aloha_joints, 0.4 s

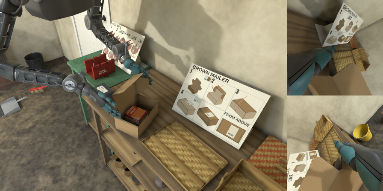R joints -22 34 -24 113 1 -16 130, 427 -130 220, 47 86 -18, 70 -49 -53, 31, tips 55 104 74, 27 144 97, 6 155 100, -18 145 97. L joints -29 3 -20 112 -5 -22 109, 417 35 222, 56 -81 -19, -63 -56 54, 30, tips 55 -103 74, 28 -144 97, 5 -153 101, -17 -145 98. Torso joints 754. Base. Camera 935 -673 832, -42 64 -64, 83 55 0
[-0.499, 0.053, -0.354, 1.956, -0.095, -0.389, 1.906, 0.31, 0.055, -0.103, 0.074, 0.028, -0.144, 0.097, 0.005, -0.153, 0.101, -0.017, -0.145, 0.098, -0.381, 0.586, -0.413, 1.965, 0.022, -0.285, 2.275, 0.32, 0.055, 0.104, 0.074, 0.027, 0.144, 0.097, 0.006, 0.155, 0.100, -0.018, 0.145, 0.097, 0.754, 0.000, 0.000, 0.000]

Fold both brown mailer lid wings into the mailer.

[-0.455, -0.059, -0.382, 1.880, -0.197, -0.371, 2.000, 0.33, 0.056, -0.103, 0.074, 0.027, -0.145, 0.093, 0.004, -0.154, 0.101, -0.017, -0.145, 0.098, -0.338, 0.460, -0.448, 1.933, -0.049, -0.320, 2.335, 0.29, 0.055, 0.104, 0.074, 0.027, 0.144, 0.097, 0.003, 0.150, 0.106, -0.018, 0.144, 0.098, 0.753, 0.000, 0.000, 0.000]
